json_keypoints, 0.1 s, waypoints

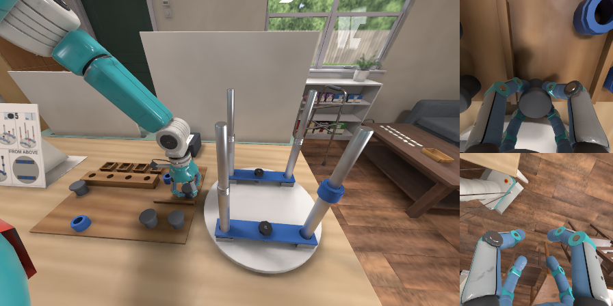R 297 -400 1236, 0 0 -100, 1 -100 0, 47, tips 0 -30 123, 29 0 123, 0 30 123, -30 0 123. L 371 348 816, 2 -1 -100, 28 96 0, 28, tips 0 20 122, 21 0 123, 0 -21 123, -19 0 123. Base. Head 32 36. Camera 150 46 1222, 69 43 -59, 53 -85 0
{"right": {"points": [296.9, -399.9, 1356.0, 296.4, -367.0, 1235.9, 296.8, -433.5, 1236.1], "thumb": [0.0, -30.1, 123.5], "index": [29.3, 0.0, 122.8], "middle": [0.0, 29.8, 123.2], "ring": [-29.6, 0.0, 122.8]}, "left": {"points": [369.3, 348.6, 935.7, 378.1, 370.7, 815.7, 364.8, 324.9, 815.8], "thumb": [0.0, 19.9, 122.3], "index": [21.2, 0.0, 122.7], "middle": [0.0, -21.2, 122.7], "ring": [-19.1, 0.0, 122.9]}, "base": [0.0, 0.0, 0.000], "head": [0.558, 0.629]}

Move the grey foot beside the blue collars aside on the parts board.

{"right": {"points": [296.4, -399.9, 1356.1, 296.0, -367.0, 1236.0, 296.3, -433.4, 1236.2], "index": [29.4, 0.0, 122.8], "middle": [0.0, 29.4, 123.1], "ring": [-29.7, 0.0, 122.7]}, "left": {"points": [369.0, 347.9, 928.7, 375.4, 362.3, 808.7, 366.3, 331.3, 808.8], "thumb": [0.0, 10.9, 118.5], "index": [6.0, 0.0, 115.9], "middle": [0.0, -7.6, 116.8], "ring": [-4.1, 0.0, 116.0]}, "head": [0.554, 0.629]}
